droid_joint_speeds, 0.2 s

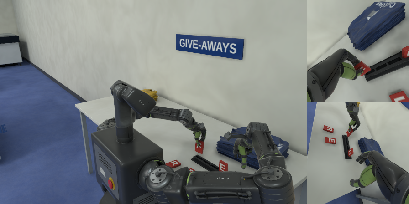R joints 116 57 -105 106 111 -55 -10, 476 -178 209, 2 1 -100, 57 82 2, 66, tips 15 6 124, 24 88 126, 6 87 125, -10 40 66, -21 39 59. L joints 89 41 -88 104 53 -78 72, 557 156 117, 2 1 -100, -99 -10 -2, 5, tips 18 -35 125, 22 -56 127, 7 -55 125, -10 -43 56, -22 -42 51. Torso joints 348. Base. Camera -340 -766 828, 51 79 -34, 83 -55 -3

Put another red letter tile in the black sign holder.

[0.00, 0.00, 0.00, 0.00, 0.00, 0.00, 0.00, 0.31, 0.000, 0.000, 0.000, 0.000, 0.000, 0.000, 0.000, 0.000, 0.000, 0.000, 0.000, 0.000, 0.000, 0.000, 0.000, 0.06, -0.12, -0.20, -0.03, -0.08, -0.15, 0.29, 1.00, -0.002, -0.005, 0.000, 0.000, 0.000, 0.000, 0.000, 0.000, 0.000, 0.000, 0.000, 0.000, 0.000, 0.000, 0.000, -0.001, 0.000, 0.000, 0.00]
